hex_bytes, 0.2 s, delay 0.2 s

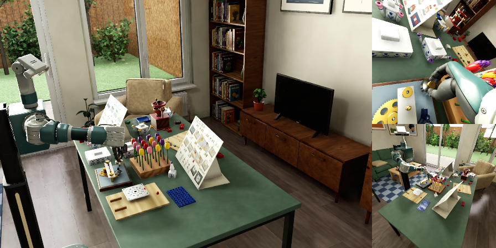R -446 943 1782, -2 100 0, 29 1 96, 17, tips 14 30 125, 24 62 126, 6 61 126, -10 40 66, -21 39 60. Base. Camera 1787, -1 38 92, 100 4 0

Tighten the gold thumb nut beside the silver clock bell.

8098077FD8057F8AB6FEC80E80C7F87FF7EC7FB7FF7EC8008018067E880A8017EE800800800
